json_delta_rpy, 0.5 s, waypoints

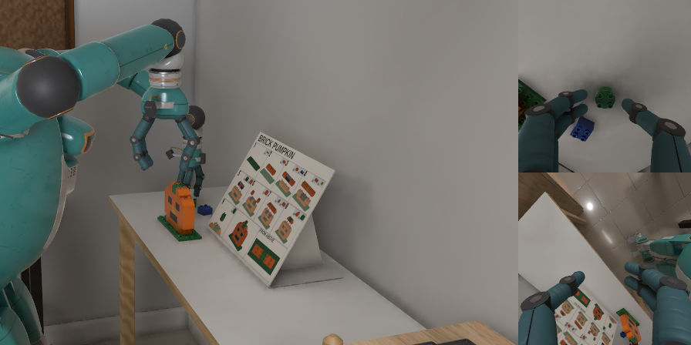R 337 -307 326, 1 1 -100, -92 39 -1, 56, tips 0 -37 146, 12 36 147, -12 36 147. L 470 415 37, 0 0 -100, 57 82 0, 48, tips 0 33 145, 12 -32 146, -12 -32 147. Base. Camera 234 -1679 681, 20 94 -26, 98 -19 4

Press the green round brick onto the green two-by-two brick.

{"right": {"position": {"x": 0.7, "y": 1.0, "z": -0.8}, "thumb": {"thumb_x": 0.0, "thumb_y": -0.3, "thumb_z": 0.1}, "index": {"index_x": 0.0, "index_y": 0.1, "index_z": -0.1}, "middle": {"middle_x": 0.0, "middle_y": 0.3, "middle_z": 0.5}}, "left": {"position": {"x": 0.3, "y": 0.7, "z": -15.7}, "rotation": {"roll": 0.2, "pitch": -0.2, "yaw": 0.0}, "grip": 0.09, "thumb": {"thumb_x": 0.0, "thumb_y": -15.1, "thumb_z": -0.9}, "index": {"index_x": 0.0, "index_y": 12.5, "index_z": 0.1}, "middle": {"middle_x": 0.0, "middle_y": 13.8, "middle_z": -0.9}}, "base": {"forward": -0.3, "left": -0.2, "turn_left": 0.0}}
